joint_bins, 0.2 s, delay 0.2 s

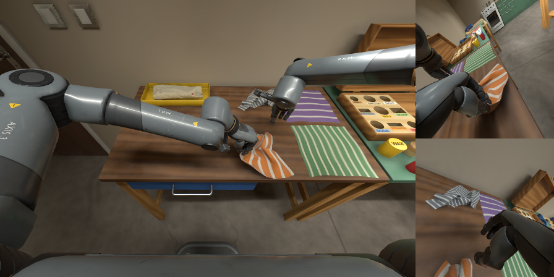R joints 102 68 -117 95 -112 58 -83, 606 -285 938, 0 -1 -100, 77 -64 1, 40, tips 17 18 123, 26 75 124, 6 75 125, -15 75 121. L joints 84 41 -93 116 65 -36 26, 445 -124 930, 1 0 -100, -22 98 0, 0, tips 14 -42 124, 24 -50 124, 6 -50 126, -13 -48 121. Torso joints 666. Base. Head 0 52. Camera 125 0 1414, 62 0 -79, 0 -100 0

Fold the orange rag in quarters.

127 124 129 125 129 131 132 106 128 128 128 128 128 128 128 128 128 128 128 128 129 128 128 127 136 129 117 1 128 128 128 128 128 128 128 128 128 128 128 128 128 128 128 128 128 128
